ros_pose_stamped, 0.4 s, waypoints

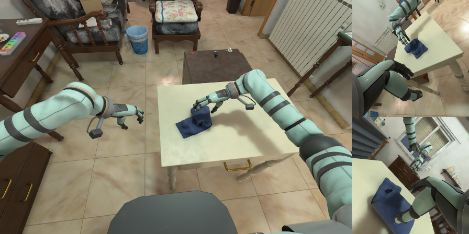R 483 -171 862, -3 40 -92, -7 91 40, 73, tips 12 -4 105, 18 82 105, 3 82 105. L 423 113 897, 0 0 -100, -45 89 0, 40, tips 12 -13 105, 18 -66 106, 3 -66 105. Base. Head -6 49. Camera 135 -8 1355, 55 -7 -83, -10 -99 1
right_pose: {position: {x: 0.4831, y: -0.1708, z: 0.8625}, orientation: {x: 0.035, y: -0.978, z: -0.205, w: 0.006}}
right_gripper: {position: 0.0731}
right_thumb: {thumb_x: 0.0125, thumb_y: -0.0035, thumb_z: 0.1045}
right_index: {index_x: 0.0177, index_y: 0.0821, index_z: 0.1054}
right_middle: {middle_x: 0.0034, middle_y: 0.0822, middle_z: 0.1052}
left_pose: {position: {x: 0.4233, y: 0.1131, z: 0.8970}, orientation: {x: 0.233, y: -0.972, z: 0.000, w: 0.002}}
left_gripper: {position: 0.0403}
left_thumb: {thumb_x: 0.0125, thumb_y: -0.0127, thumb_z: 0.1046}
left_index: {index_x: 0.0179, index_y: -0.0657, index_z: 0.1055}
left_middle: {middle_x: 0.0033, middle_y: -0.0656, middle_z: 0.1053}
base: {forward: 0.0000, left: 0.0000, turn_left: 0.000}
head: {pan: -0.103, tilt: 0.855}

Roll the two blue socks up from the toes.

right_pose: {position: {x: 0.4806, y: -0.1775, z: 0.8725}, orientation: {x: 0.126, y: -0.971, z: -0.201, w: 0.026}}
right_gripper: {position: 0.0735}
right_thumb: {thumb_x: 0.0125, thumb_y: -0.0036, thumb_z: 0.1045}
left_pose: {position: {x: 0.4232, y: 0.1130, z: 0.8969}, orientation: {x: 0.233, y: -0.972, z: 0.000, w: 0.002}}
left_gripper: {position: 0.0402}
left_thumb: {thumb_x: 0.0127, thumb_y: -0.0123, thumb_z: 0.1048}
left_middle: {middle_x: 0.0031, middle_y: -0.0654, middle_z: 0.1055}
base: {forward: 0.0000, left: -0.0001, turn_left: 0.000}
